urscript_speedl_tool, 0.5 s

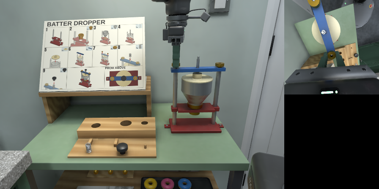R 113 135 645, 0 100 0, -24 0 -97, 26. Camera 392, -1 36 93, 100 4 0

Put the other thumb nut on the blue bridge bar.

speedl(in_tool([0.000, -0.001, 0.000, 0.00, 0.00, 0.95]), a=5)
rq_move(167)
